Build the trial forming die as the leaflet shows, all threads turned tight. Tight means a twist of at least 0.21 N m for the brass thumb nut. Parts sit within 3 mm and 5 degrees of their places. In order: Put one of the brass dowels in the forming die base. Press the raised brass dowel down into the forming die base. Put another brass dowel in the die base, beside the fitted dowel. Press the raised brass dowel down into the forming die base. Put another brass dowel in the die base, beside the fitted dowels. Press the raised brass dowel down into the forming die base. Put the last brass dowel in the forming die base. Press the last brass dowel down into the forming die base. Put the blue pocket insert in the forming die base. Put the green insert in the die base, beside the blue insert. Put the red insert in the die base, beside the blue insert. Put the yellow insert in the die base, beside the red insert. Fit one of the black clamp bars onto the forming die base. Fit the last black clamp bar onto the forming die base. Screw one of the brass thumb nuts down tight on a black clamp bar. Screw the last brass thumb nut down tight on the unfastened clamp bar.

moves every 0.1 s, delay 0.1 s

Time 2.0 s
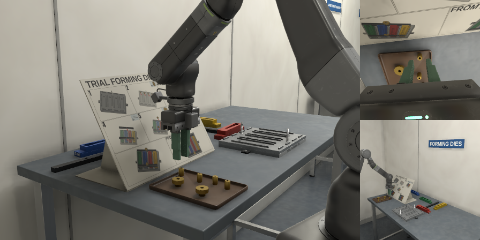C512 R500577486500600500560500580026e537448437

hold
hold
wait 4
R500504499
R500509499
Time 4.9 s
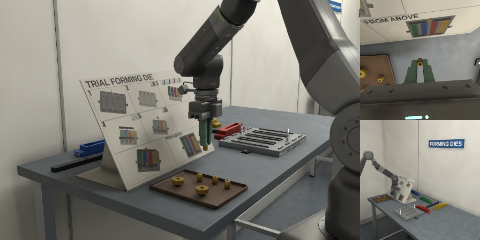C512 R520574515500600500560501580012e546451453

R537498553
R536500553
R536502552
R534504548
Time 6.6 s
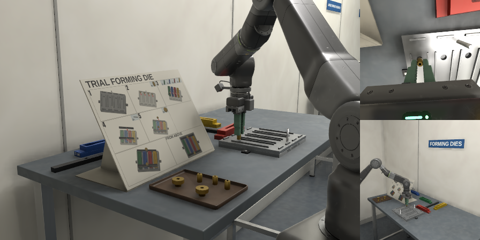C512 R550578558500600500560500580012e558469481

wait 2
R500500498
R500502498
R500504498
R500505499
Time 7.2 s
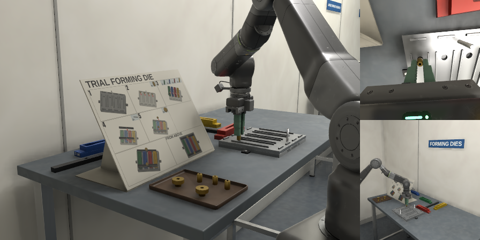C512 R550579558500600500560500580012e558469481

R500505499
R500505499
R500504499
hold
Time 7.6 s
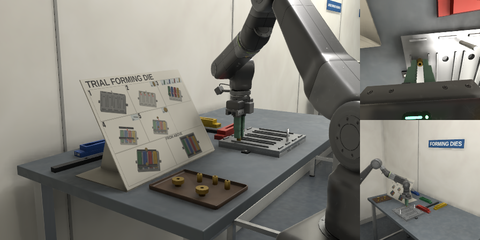C512 R550581558500600500560500580012e558470481

hold
R500499499
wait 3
R500499499500500500510
R500499499500500500509
hold
hold
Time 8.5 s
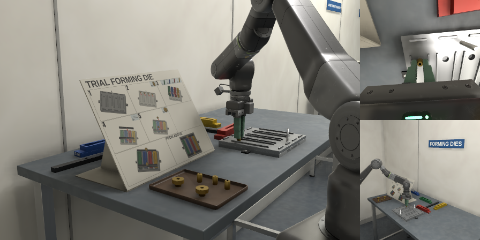C512 R550581558500600500560500580014e558471482

hold
hold
R500498499
R500494498
R502492500
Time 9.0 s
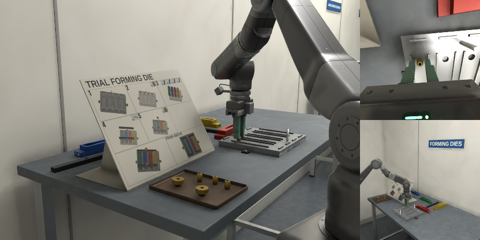C512 R550581558500600500560500580021e558470482

R506493506
R508498509
R505504505
R501507501
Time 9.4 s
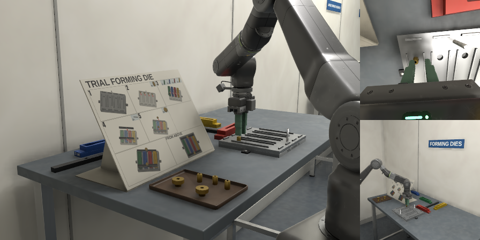C512 R553579561500600500560500580021e559471483

R500509499
R500511499
R500513499
R499514498
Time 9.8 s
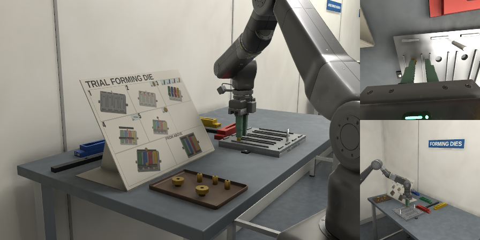C512 R553581561500600500560500580021e559472484

hold
hold
R496500492
R492487482
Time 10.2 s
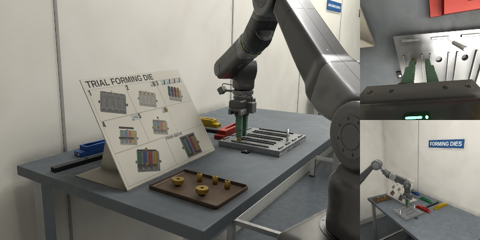C512 R552581561499600499560501580021e559472483

R485480467
R480479455
R477486447
R475491445500500500503
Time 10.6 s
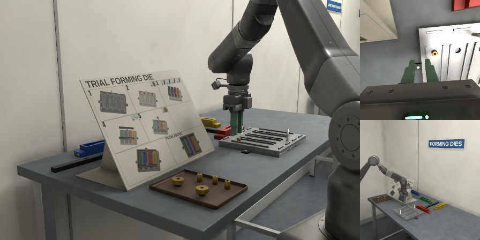C512 R544574543500600500560500580021e556459470

R475493444
R475495444
R475496444
R474498444500500500503
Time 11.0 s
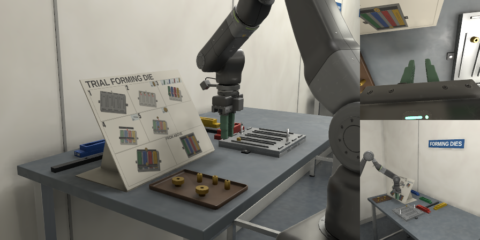C512 R533572520500600500560500580024e552450455

R474499444
R475500445
R475502445
R476504445
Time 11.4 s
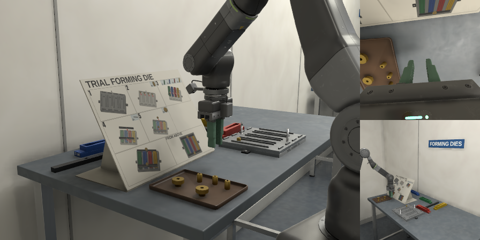C512 R522572496500600501560499580026e548444441

R478505449
R481507456
R485510469
R491511480
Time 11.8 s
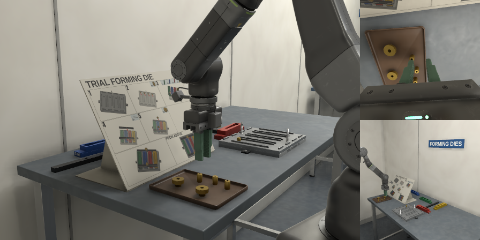C512 R514575479500600501560499580026e545442433

R497507490
hold
hold
hold
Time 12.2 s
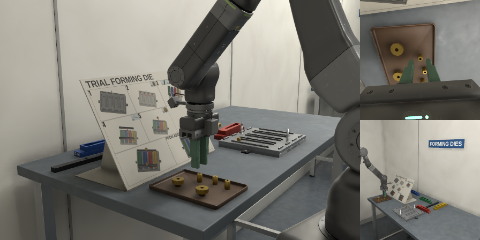C512 R512577475500600500560500580026e543443432

R500499500
hold
R501500501
hold
hold
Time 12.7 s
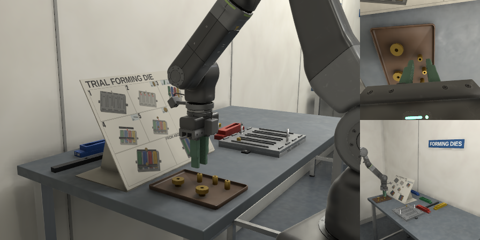C512 R512577475500600500560500580026e543443432

hold
R501504499
R501509499
R501513499
R500513499
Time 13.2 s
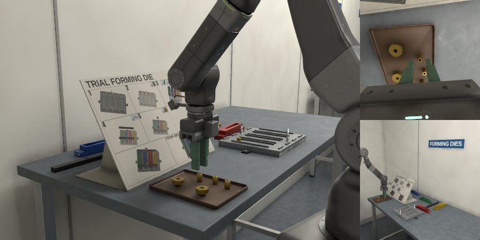C512 R512580475500600500560500580026e540445434

R501510499
R501507499
hold
hold
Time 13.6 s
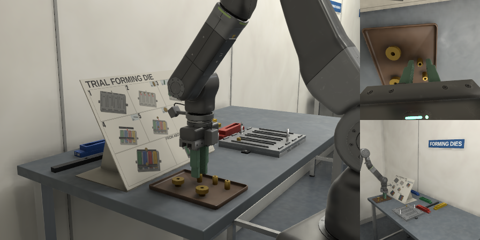C512 R512584475500600500560500580026e538446435

R501499500500500500474
hold
hold
hold
hold
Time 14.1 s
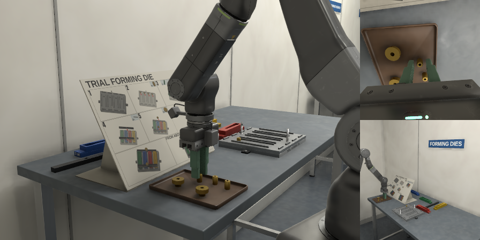C512 R512584475500600500560500580013e538446435

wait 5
R501500499
hold
hold
R505492507
R510484517
R518481534
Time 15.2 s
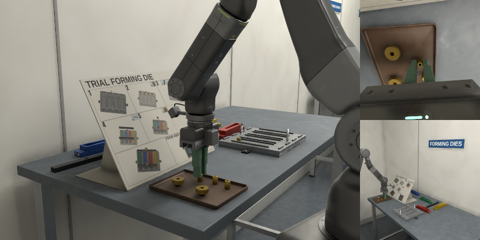C512 R513582477500600500560500580012e541445436

R525483548
R529486556
R529489559500500500500
R529492559
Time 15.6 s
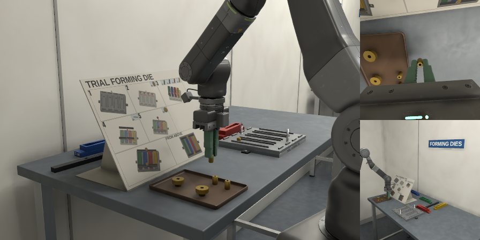C512 R522576495500600500560500580012e547445442

R530494559
R530496559
R530497559
R529498559
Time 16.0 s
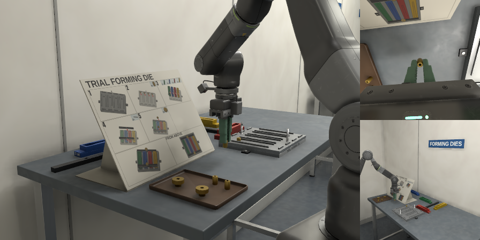C512 R535573521500600499560501580012e553451457

R529499559
R529500558
R529502557
R527504555
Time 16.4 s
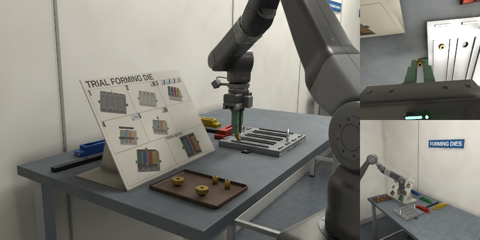C512 R548573547500600499560501580012e558461472

R524507549
R518509536
R511510522
R505506509
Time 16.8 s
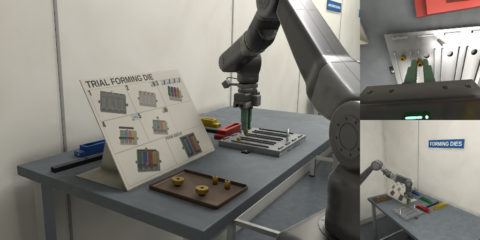C512 R559577569500600499560501580012e563476487

hold
hold
hold
R500499499
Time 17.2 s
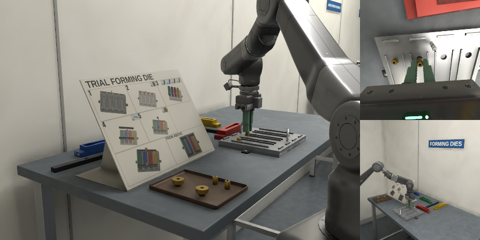C512 R560578570500600500560500580012e563477488

hold
R499499498
hold
R499498499
hold
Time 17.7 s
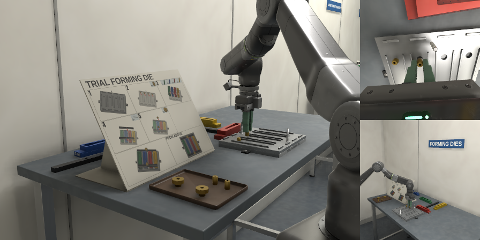C512 R560578570500600500560500580012e563477488

hold
R500499498
R500500498
R500501498
R499502498
R499504499
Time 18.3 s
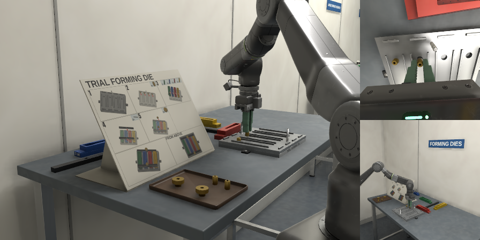C512 R560579570500600500560500580012e563477488

R500506499
R500506499
R500504498
hold
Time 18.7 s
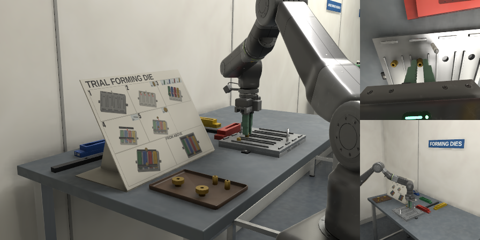C512 R559581570500600500560500580012e562478489

hold
hold
R500499499
hold
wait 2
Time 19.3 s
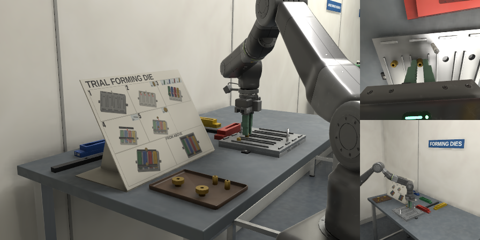C512 R559581570500600500560500580012e562478489

R500499499501500500510
R500499499501500500509
hold
hold
hold
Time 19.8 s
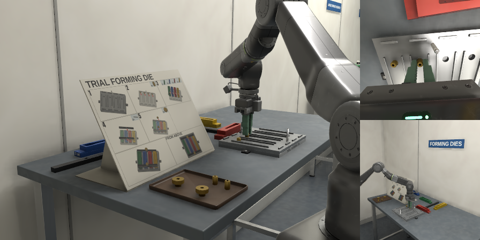C512 R559581570500600500560500580022e562478489

hold
R500497498
R500493498
R501491501
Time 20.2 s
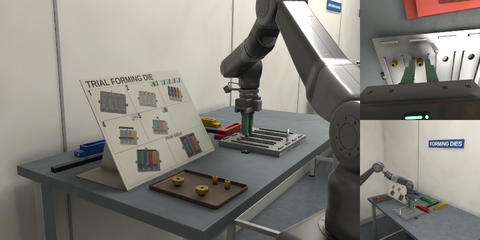C512 R560580570500600500560500580021e562477488

R505494507
R508499509
R505504505
R501506501500500500500
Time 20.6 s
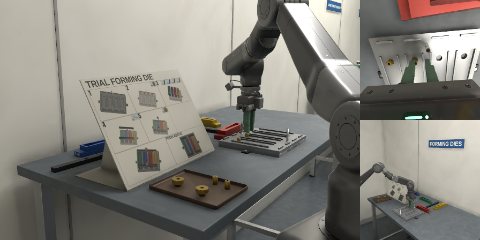C512 R562580573500600500560500580021e564479490

R500508498
R500512498
R500516498
R500516498
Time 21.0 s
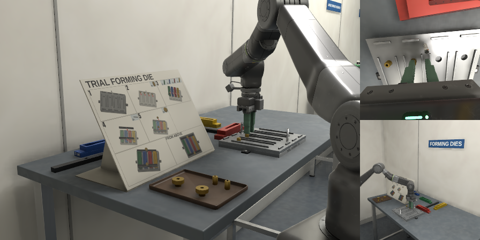C512 R562581573499600500560500580021e564480490

hold
hold
R497500491
R493487481
R487481465
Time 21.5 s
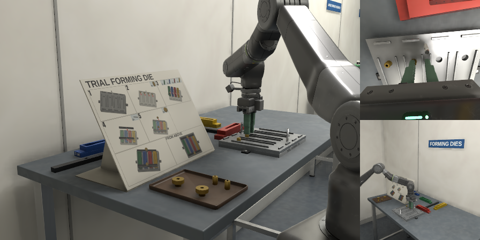C512 R561581571499600499560501580021e563477488

R483480452
R480486444
R479490443
R478493442
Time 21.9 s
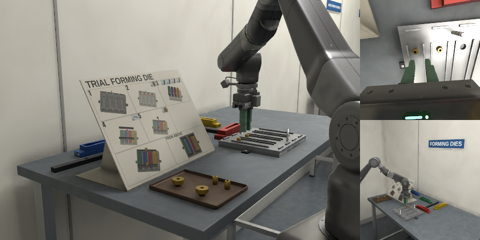C512 R554574554500600500560500580021e561464477

R478495442500500500503
R478496442
R478497442499500500504
R478498442
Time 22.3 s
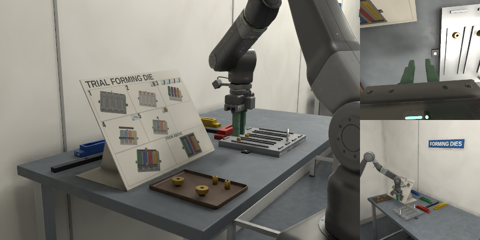C512 R543572527500600501560499580025e556450457

R478499442
R479499442
R479500442
R479502442
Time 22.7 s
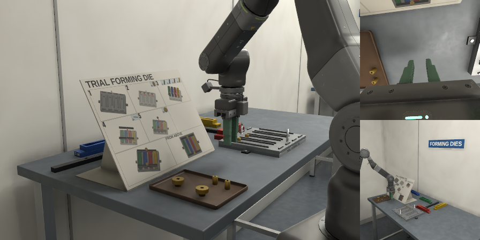C512 R535572505500600500560500580025e554444446

R479504443
R480506447
R483508454
R488510466
